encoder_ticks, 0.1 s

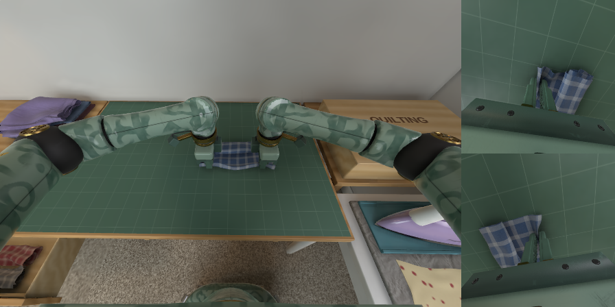R joints 80 27 -82 94 106 -109 12, 506 -105 813, 1 0 -100, -100 1 -1, 7. L joints 82 22 -85 91 106 -107 12, 508 72 813, 1 0 -100, 100 -1 1, 9. Torso joints 256. Base. Head 0 52. Camera 176 0 1284, 62 0 -78, 0 -100 0
2962,2353,1113,3121,3252,811,2181,7,2985,2294,1082,3080,3256,833,2186,9,256,0,0,2048,2049,2635

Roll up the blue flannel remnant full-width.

2962,2352,1113,3119,3251,812,2179,2,2983,2293,1082,3077,3255,835,2183,9,256,0,0,2048,2049,2636
